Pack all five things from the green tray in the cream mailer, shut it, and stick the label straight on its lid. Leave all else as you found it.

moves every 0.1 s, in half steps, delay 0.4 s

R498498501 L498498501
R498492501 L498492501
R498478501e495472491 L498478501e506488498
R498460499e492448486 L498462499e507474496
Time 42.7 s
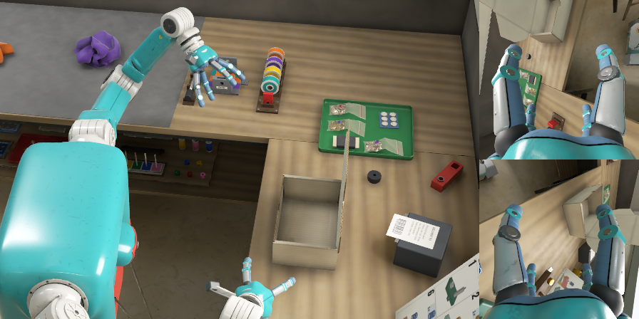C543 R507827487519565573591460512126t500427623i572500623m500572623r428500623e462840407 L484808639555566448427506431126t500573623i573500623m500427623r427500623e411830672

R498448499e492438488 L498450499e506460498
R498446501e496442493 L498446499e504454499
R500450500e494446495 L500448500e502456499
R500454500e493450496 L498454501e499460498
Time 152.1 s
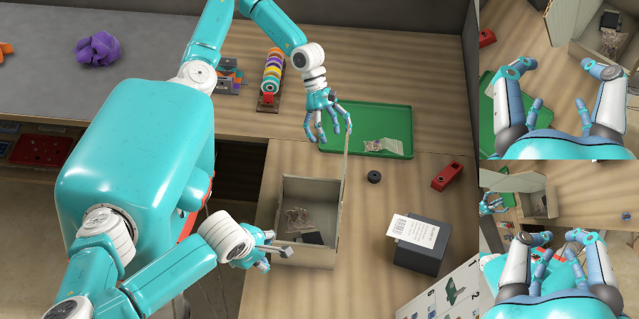C543 R505786482528582551420549466030t500478623i522500623m500521623r478500623e432751413 L561828619533577445461458418087t500550623i550500623m500450623r451500623e490762690

L583526557491464496500
L576526549491466496500
L559526533493474496500
L539520518497484497500
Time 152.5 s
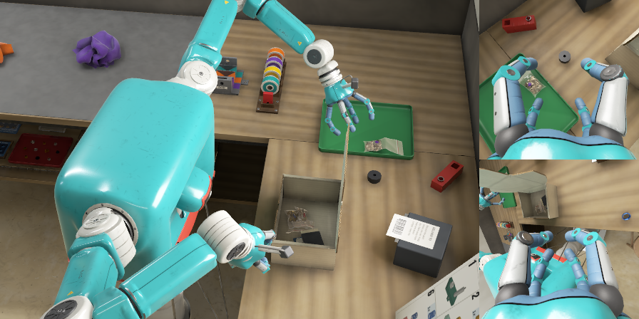C543 R505786482528582551420549466030t500478623i522500623m500521623r478500623e431751413 L579832633550571450482452414087t500550623i550500623m500450623r451500623e494764689

L517510508499492498500
hold
hold
hold
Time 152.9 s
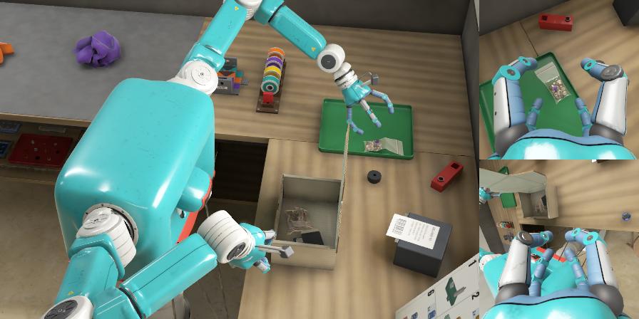C543 R505786482528582551420549466030t500478623i522500623m500521623r478500623e431751413 L593837640560567457498447415087t500550623i550500623m500450623r451500623e501769688

hold
hold
hold
hold
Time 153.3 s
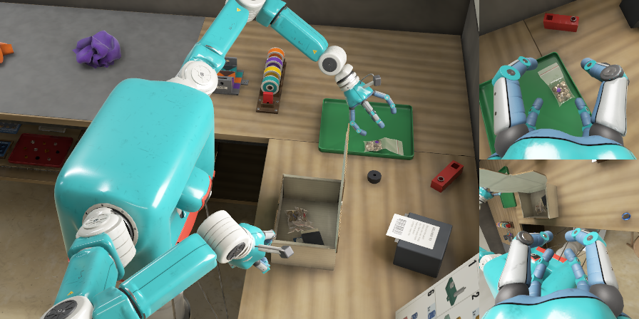C543 R505786482528582551420549466030t500478623i522500623m500521623r478500623e431751413 L593838641561567458499447415087t500550623i550500623m500450623r451500623e501769688

hold
hold
hold
hold
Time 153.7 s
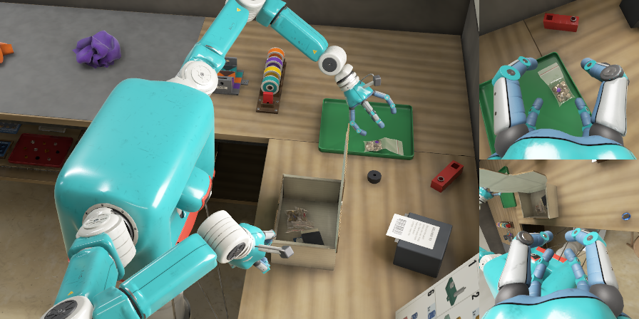C543 R505786482528582551420549466030t500478623i522500623m500521623r478500623e432751413 L593838641561567458499447415087t500550623i550500623m500450623r451500623e501769688

L502516493
L509536487500498500500
L515550485
L517552487
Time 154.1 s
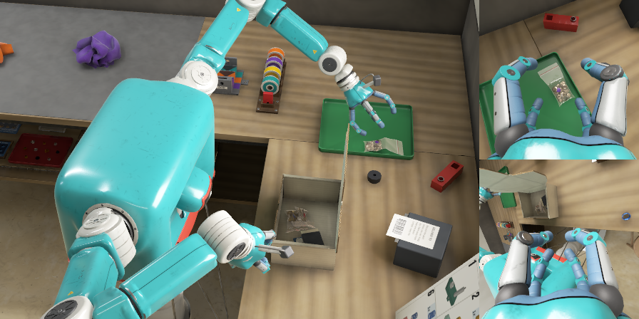C543 R505786482528582551420549466030t500478623i522500623m500521623r478500623e432751413 L593838641561567458499447415087t500550623i550500623m500450623r451500623e501769688

L512542490
L509528493
L503512497
hold
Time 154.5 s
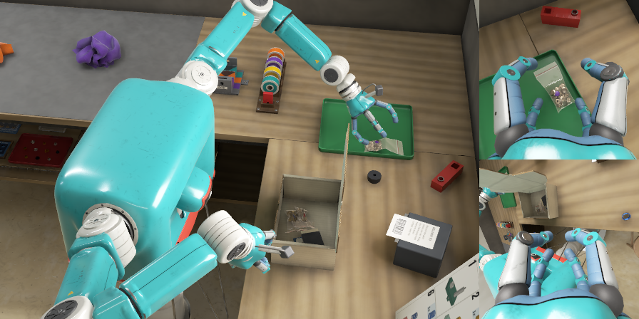C543 R505786482528582551420549466030t500478623i522500623m500521623r478500623e431751413 L596848638561567458499447415087t500550623i550500623m500450623r451500623e507774686

hold
hold
hold
hold
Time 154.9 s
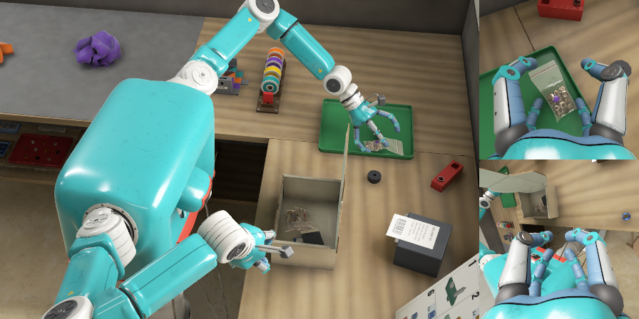C543 R505786482528582551420549466030t500478623i522500623m500521623r478500623e431751413 L597852637561567458499447415087t500550623i550500623m500450623r451500623e509777685

hold
L498498501t500498500i497500500m500503500r503500500
L499500502t500496500i495500500m500505500r505500500
L497502503m500505500r505500500
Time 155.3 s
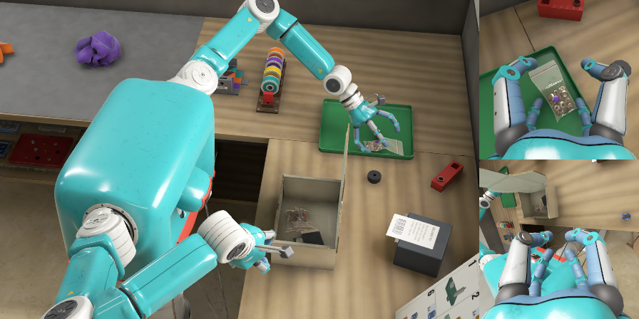C543 R505786482528582551420549466030t500478623i522500623m500521623r478500623e431751413 L597852637561567458499447415087t500550623i550500623m500450623r451500623e509777685

L496502501t500496500i495500500m500505500r505500500
L496502501t500496500i495500500m500505500r505500500
L497500503t500495500i495500500m500505500r505500500
L497500503t500495500i495500500m500505500r505500500
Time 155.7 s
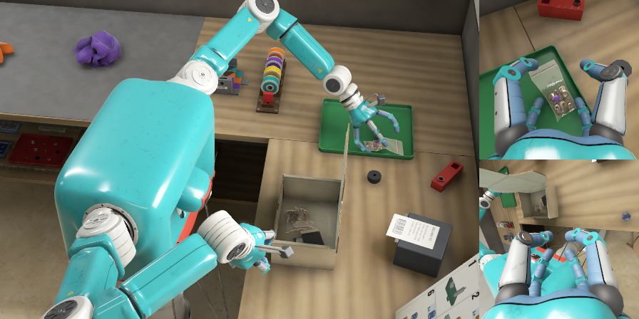C543 R505786482528582551420549466030t500478623i522500623m500521623r478500623e431751413 L597852637561567458499447415080t500547623i546500623m500453623r454500623e509777685

L497500503t500495500i495500500m500505500r505500500
L496500501t500495500i495500500m500505500r505500500
L496502501t500495500i495500500m500505500r505500500
L496502501t500495500i495500500m500505500r505500500
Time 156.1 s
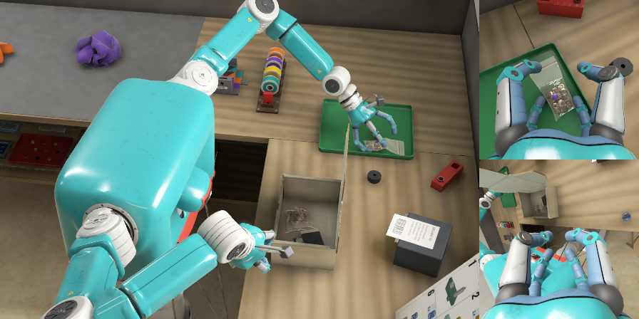C543 R505786482528582551420549466030t500478623i522500623m500521623r478500623e432751413 L597853637561567458499447415070t500542623i541500623m500458623r459500623e509777685

L496502501t500495500i495500500m500505500r505500500
L495500504t500495500i495500500m500505500r505500500
L495500504t500495500i495500500m500505500r505500500
L496500501t500495500i495500500m500505500r505500500
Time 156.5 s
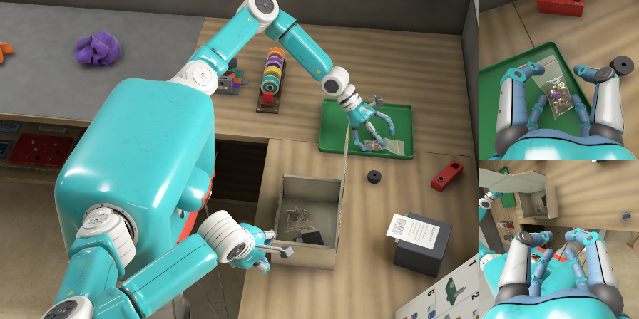C543 R505786482528582551420549466030t500478623i522500623m500521623r478500623e432751413 L596854638562567458499447415060t500536623i536500623m500463623r464500623e509777685

L498500501t500495500i495500500m500505500r505500500
L496502501t500495500i495500500m500505500r505500500
Lt500495500i495500500m500506500r506500500
L497500503t500495500i495500500m500506500r506500500
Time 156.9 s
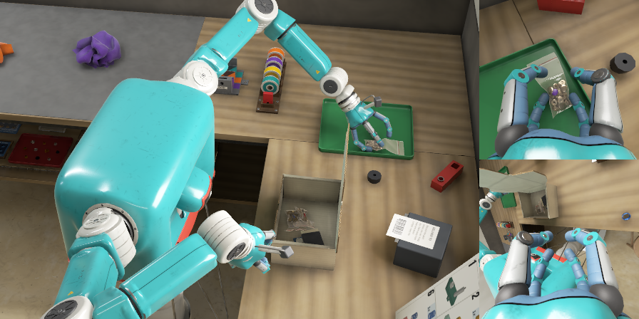C543 R505786482528582551420549466030t500478623i522500623m500521623r478500623e432751413 L596854638561567458499447415049t500530623i530500623m500468623r468500623e508778685

L497502503t500495500i495500500m500506500r506500500
L497502503t500495500i495500500m500506500r506500500
L496502501t500495500i495500500m500507499r506500499
L496502501t500495500i494500500m500507499r507500499
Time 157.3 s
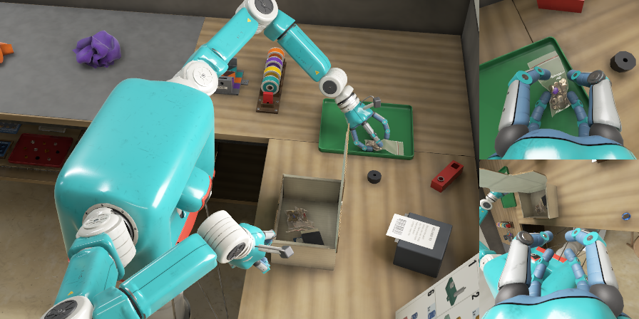C543 R505786482528582551420549466030t500478623i522500623m500521623r478500623e431751413 L595855638561567458499447415038t500524623i525500623m500473624r473500624e508778686

L497502503t500495500i494500500m500507499r507500499
L497500503t500495500i494500500m500506500
L497500503t500495500i494500500m500506500r506500500
L496502501t500495500i494500500m500506500r506500500
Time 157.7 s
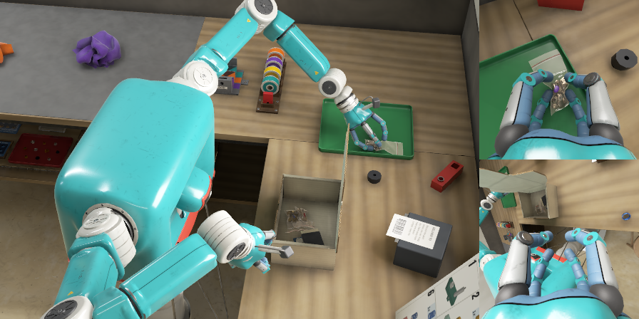C543 R505786482528582551420549466030t500478623i522500623m500521623r478500623e431751413 L595856639561567458499447415027t500518623i520500623m500478624r478500624e508778686

L496502501t500495500i494500499m500507499r506500499
Lt500495500i494500499m500507499r507500499
L498496501t500495500i493500499m500508499r507500499
L499478502t500494500m500508499r507500499
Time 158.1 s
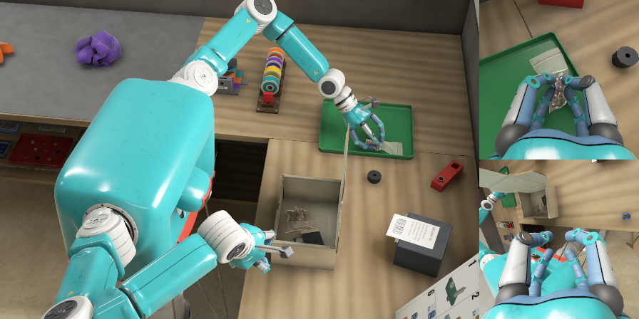C543 R505786482528582551420549466030t500478623i522500623m500521623r478500623e431751413 L594856639561567458499447415016t500512623i513500624m500483624r483500624e508778686

L497454503t500494500i494500500m500508499r508500499
L493428504t500493499i492500501m500510498r509500498
L488418508t500492499i491500501m500505498r505500498
L488430508t500493498i490500499m500507497r506500497
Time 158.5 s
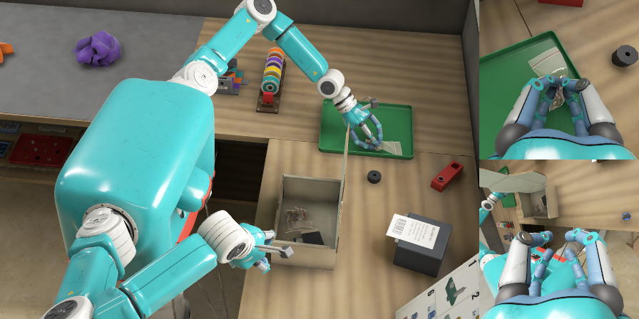C543 R505786482528582551420549466030t500478623i522500623m500521623r478500623e432751413 L594855640561567458500447415009t500508624i509500624m500486625r486500625e507778686

L491452505t500491495i486500493m500515492r514500493
L496476501t500487492i478500489m500522489r521500490
Lt500484489i473500484m500526485r525500486
Lt500484490i474500485
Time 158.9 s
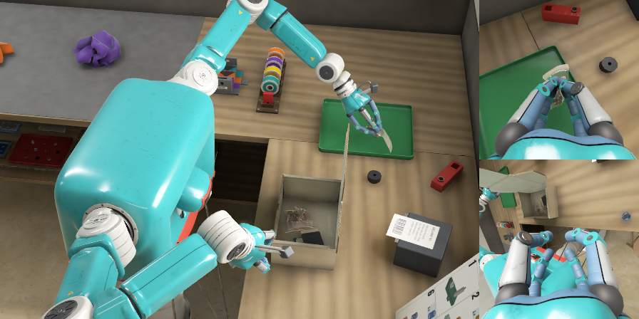C543 R505786482528582551420549466030t500478623i522500623m500521623r478500623e432751413 L592841641562567458499448415004t500504626i507500628m500487626r487500625e500770688

hold
Lt500485491
hold
hold
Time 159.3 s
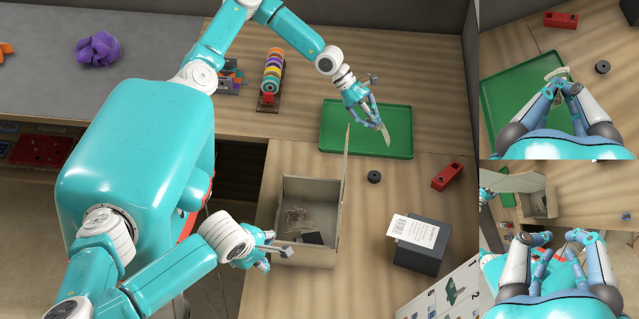C543 R505786482528582551420549466030t500478623i522500623m500521623r478500623e432751413 L591838641561567458499447415003t500504625i506500628m500488626r488500625e499769688

hold
hold
hold
hold
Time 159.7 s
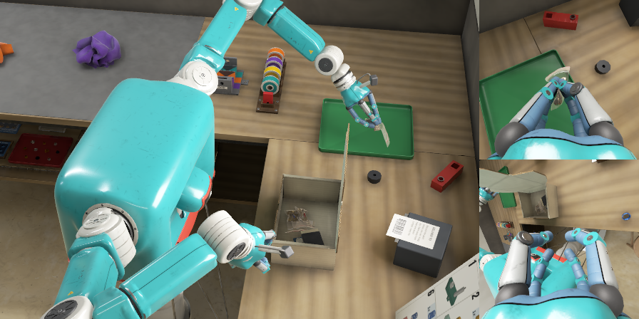C543 R505786482528582551420549466030t500478623i522500623m500521623r478500623e432751413 L591838641561567458499447415002t500504624i506500628m500488626r488500625e499769688

hold
hold
hold
Lr520500488
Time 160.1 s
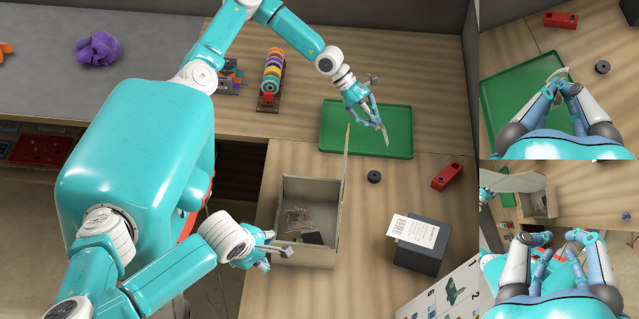C543 R505786482528582551420549466030t500478623i522500623m500521623r478500623e431751413 L591838641561567458499447415002t500503624i506500628m500487626r491500625e499769688

hold
hold
hold
hold
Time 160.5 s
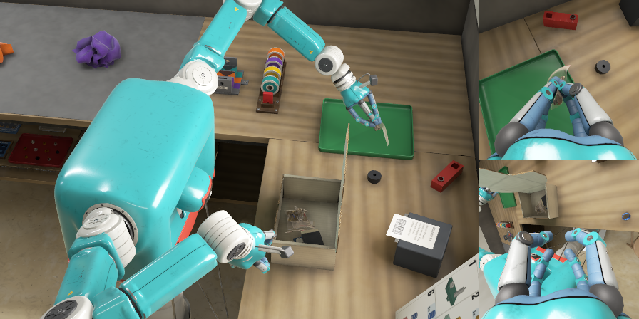C543 R505786482528582551420549466030t500478623i522500623m500521623r478500623e431751413 L591838641561567458499447415001t500502623i506500628m500487626r492500624e499769688

hold
hold
hold
hold
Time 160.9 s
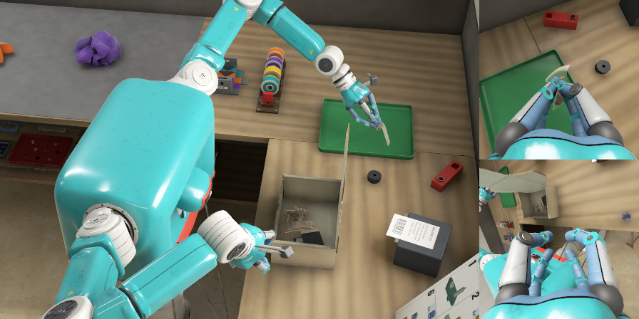C543 R505786482528582551420549466030t500478623i522500623m500521623r478500623e431751413 L591838641561567458499447415001t500501623i506500628m500487627r492500624e499769688

hold
hold
hold
hold
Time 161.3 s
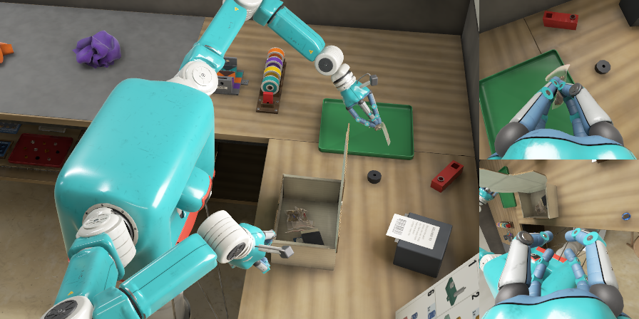C543 R505786482528582551420549466030t500478623i522500623m500521623r478500623e431751413 L591838641561567458499447415001t500501623i506500628m500486627r492500624e499769688

hold
hold
Lm500527484
hold
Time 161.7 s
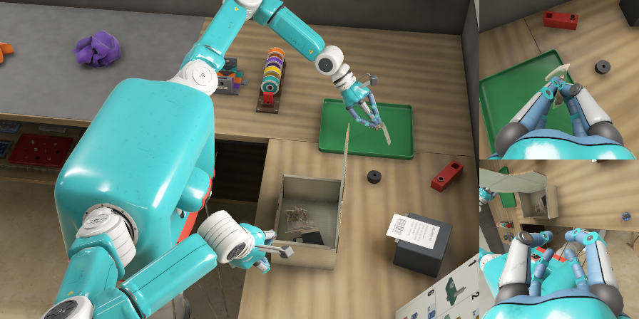C543 R505786482528582551420549466030t500478623i522500623m500521623r478500623e432751413 L591838641561567458499447415001t500501623i506500628m500486627r492500624e499769688

hold
hold
hold
hold
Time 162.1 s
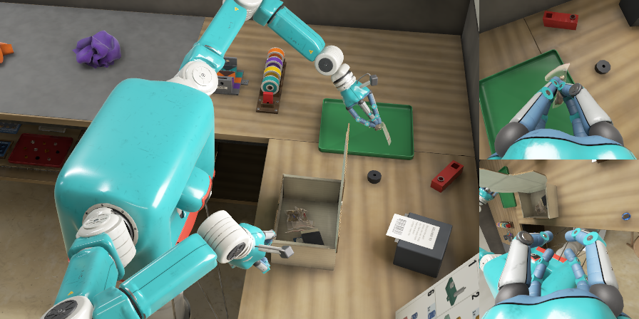C543 R505786482528582551420549466030t500478623i522500623m500521623r478500623e432751413 L591838641561567458499447415001t500501623i506500628m500486627r492500624e499769688

hold
hold
hold
hold
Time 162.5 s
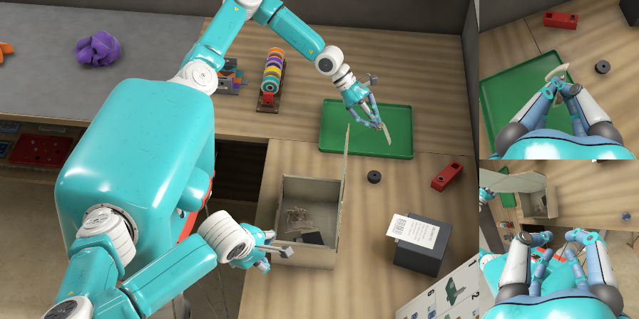C543 R505786482528582551420549466030t500478623i522500623m500521623r478500623e432751413 L591838641561567458499447415001t500501623i506500628m500486627r492500624e499769688

hold
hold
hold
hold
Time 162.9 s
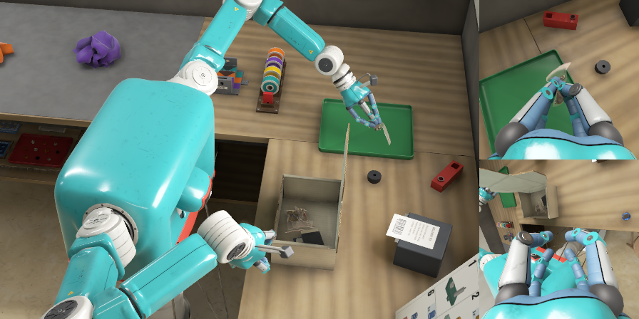C543 R505786482528582551420549466030t500478623i522500623m500521623r478500623e431751413 L591838641561567458499447415001t500501623i506500628m500486627r491500625e499769688

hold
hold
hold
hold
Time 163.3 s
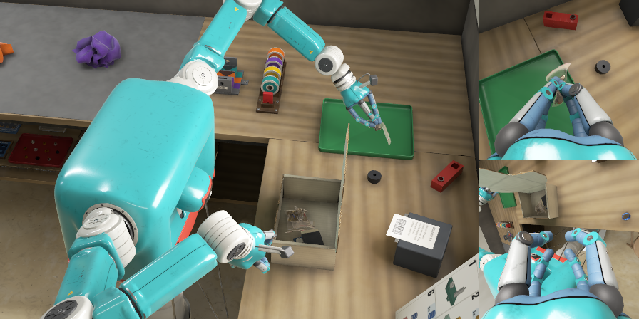C543 R505786482528582551420549466030t500478623i522500623m500521623r478500623e431751413 L591838641561567458499447415001t500501623i506500628m500486627r491500625e499769688

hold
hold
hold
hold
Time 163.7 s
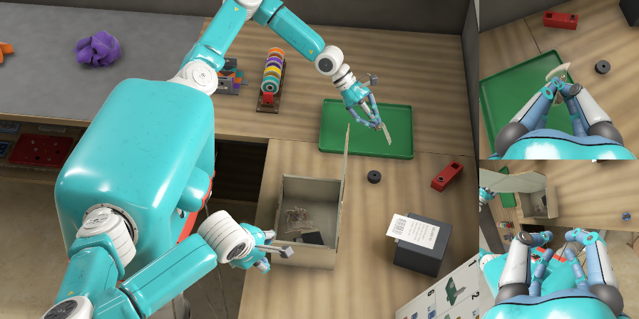C543 R505786482528582551420549466030t500478623i522500623m500521623r478500623e432751413 L591838641561567458499447415001t500501623i506500628m500486627r491500625e499769688

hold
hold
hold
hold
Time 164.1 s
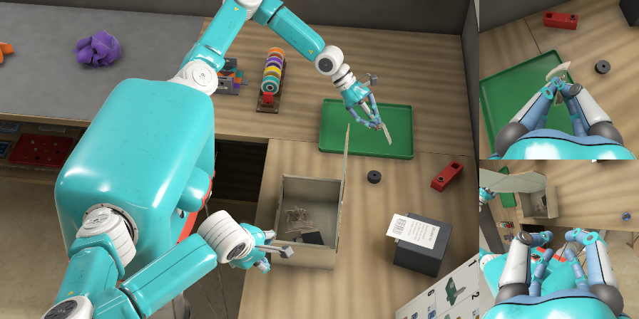C543 R505786482528582551420549466030t500478623i522500623m500521623r478500623e432751413 L591838641561567458499447415001t500501623i506500628m500486627r491500625e499769688

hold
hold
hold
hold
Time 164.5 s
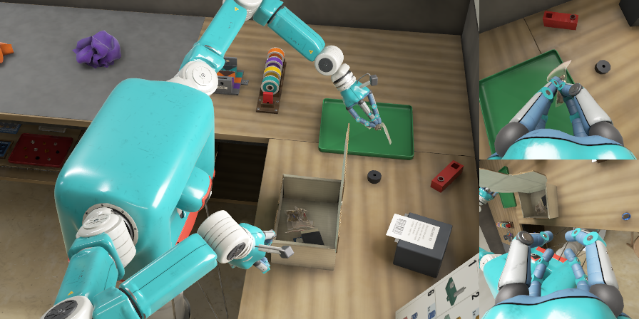C543 R505786482528582551420549466030t500478623i522500623m500521623r478500623e432751413 L591838641561567458499447415001t500501623i506500628m500486627r492500625e499769688

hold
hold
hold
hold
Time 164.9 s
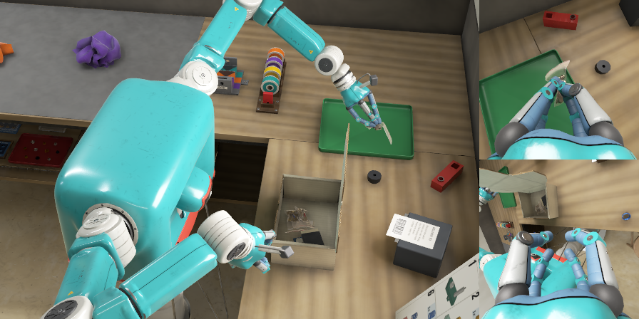C543 R505786482528582551420549466030t500478623i522500623m500521623r478500623e432751413 L591838641561567458499447415001t500501623i507500628m500486627r492500624e499769688

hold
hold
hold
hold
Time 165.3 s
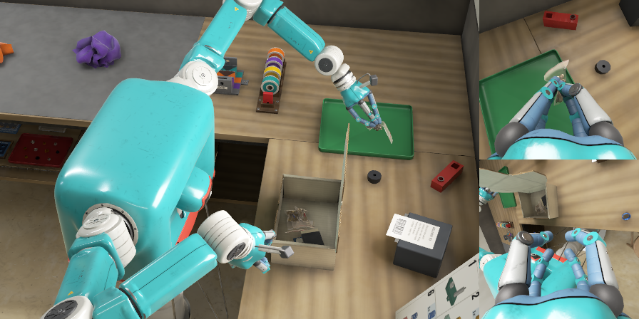C543 R505786482528582551420549466030t500478623i522500623m500521623r478500623e432751413 L591838641561567458499447415001t500501623i507500628m500486627r492500624e499769688

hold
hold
L484476496500508500500
L464454492502518501500
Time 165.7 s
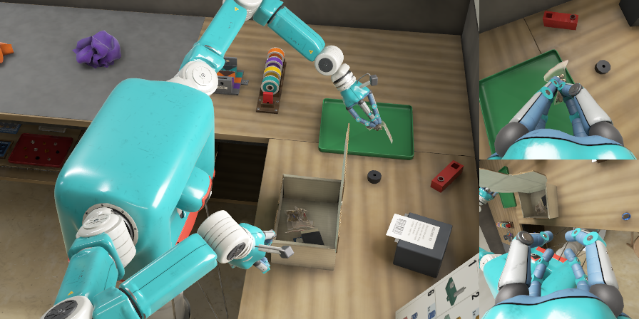C543 R505786482528582551420549466030t500478623i522500623m500521623r478500623e432751413 L591838641561567458499447415001t500501623i507500628m500486627r492500624e499769688

L441440484504526501500
L426434475504532501500
L418434467503536503500
L414440462503538503500
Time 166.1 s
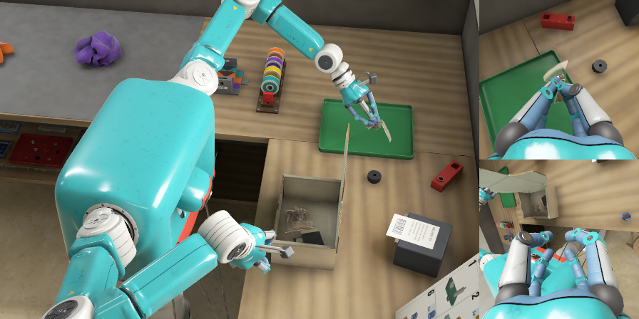C543 R505786482528582551420549466030t500478623i522500623m500521623r478500623e432751413 L588834640558568455494448415001t500500623i507500628m500486627r492500624e496766689

L414446454505538503500
L415454450505538503500e459488503
L417460443505536503500
L419468436503536503500
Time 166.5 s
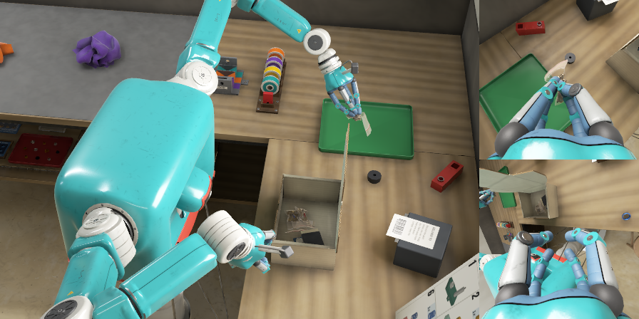C543 R505786482528582551420549466030t500478623i522500623m500521623r478500623e432751413 L570821633545570444473451417001t500501623i507500628m500486627r492500624e484758690

L423478427505534503500
L429488419505532503500
L438504414505532503500
L447516409503530503500
